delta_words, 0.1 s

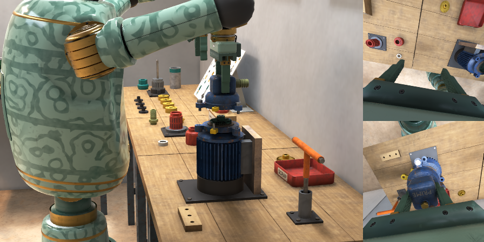R 106 286 1570, 0 100 0, -15 0 99, 54. L 59 243 1898, 2 100 0, 13 0 -99, 94. Base. Camera 582, 0 23 97, 100 1 0

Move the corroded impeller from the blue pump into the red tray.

R right 7 up 11 near 46 tipaway 0 close 10 L right 8 down 11 near 51 cw 3 tipright 4 close 5 B500500500
